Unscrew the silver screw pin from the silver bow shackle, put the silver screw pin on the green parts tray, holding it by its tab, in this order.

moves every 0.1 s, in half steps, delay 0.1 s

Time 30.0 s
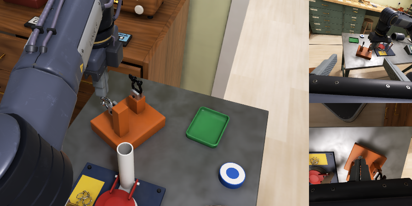C546 R477612363500600500526500596002e469563286 L442562427569543442442483420110e332509438

hold
hold
hold
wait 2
R498498499500510500500
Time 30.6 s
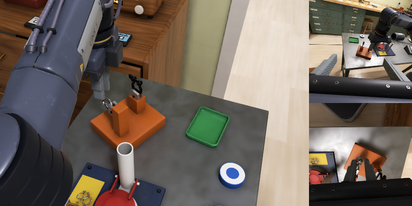C546 R477612363500600500526500596018e469563286 L442562427569543442442483420110e332509438

R498498499500552500500
R499496498500596500500e485466500
R499496498500616500500
R498498499500620500500e481458501
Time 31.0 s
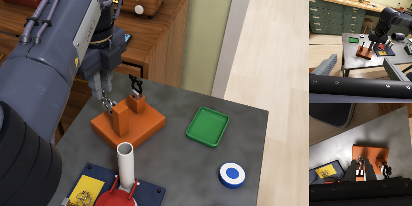C546 R477611363500600500568500574018e467558286 L442562427569543442442483420110e332509438

R498500499500620500500
R498500501500620500500e479458507
R498500499500620500500
R498500499500622500500e479458509
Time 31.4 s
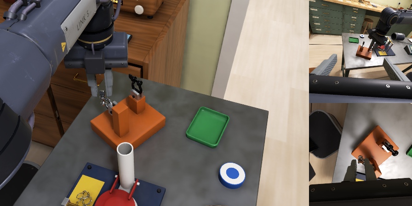C546 R477612363500600500600500493018e462549287 L442562427569543442442483420110e332509438

R498498499500622500500
R498498499500620500500e476458512
R498498499500618500500
R498498499500622500500e475462516
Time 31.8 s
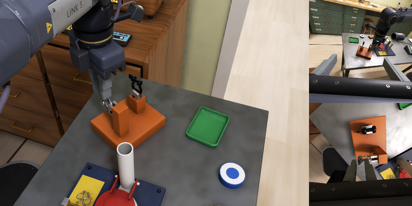C546 R477612363500600500556500417018e457539289 L442562427569543442442483420110e332508438

R498498499501618498500
R498498499501612498500e477468516
R498498499502570501500
hold
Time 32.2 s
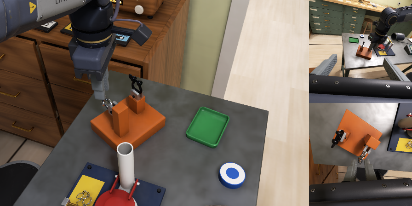C546 R477612363500600499478500403018e451531293 L442562427569543442442483420110e332509438

R499500498500504500500
R498498499
hold
R498498499500500500482
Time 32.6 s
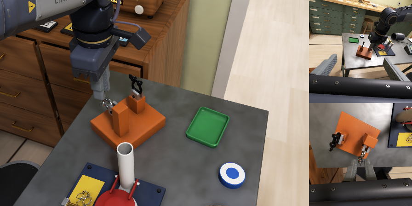C546 R477612363500600500473500404018e451530293 L442562427569543442442483420110e332509438

hold
hold
hold
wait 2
R499500498500492500500
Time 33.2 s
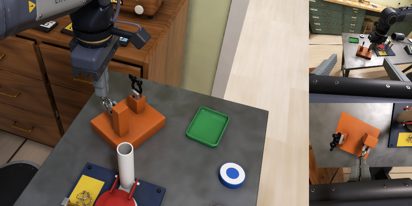C546 R477612363500600500473500404002e451530293 L442562427569543442442483420110e332509438

R499500498500450500500
R499500498500404500500e521530485
R498500499500382500500e528540481
R499500498500378500500e530544481
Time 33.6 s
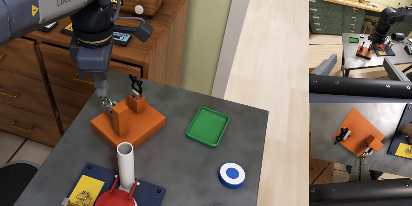C546 R477612363500600500508500400002e453533292 L442562427569543442442483420110e332509438

R499500498498380499500
R499500498498380499500e527544487
R499500498500378500500e529550487
R499498498500380500500
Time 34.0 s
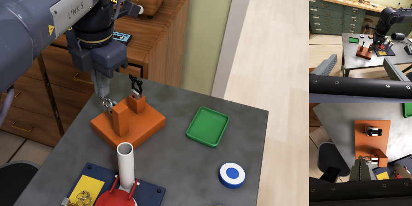C546 R477611363500600500583500445002e459542288 L442562427569543442442483420110e332509438

R499498498500378500500e525546493
R499498498498378499500e526550495
R499496498501380498500
R499496498500382500500e521544498
